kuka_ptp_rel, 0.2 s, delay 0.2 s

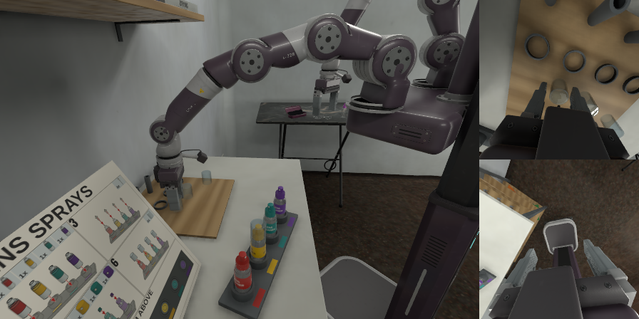R joints -29 17 27 111 0 25 29, 349 -28 1019, 0 0 -100, 0 -100 0, 94. L joints 55 72 19 41 0 47 0, 369 626 860, 0 1 -100, 82 -57 0, 48. Torso joints 809. Base. Camera -230 824 1284, 73 -53 -44, -60 -80 -3

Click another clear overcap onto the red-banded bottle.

L: GRIP(27.7)
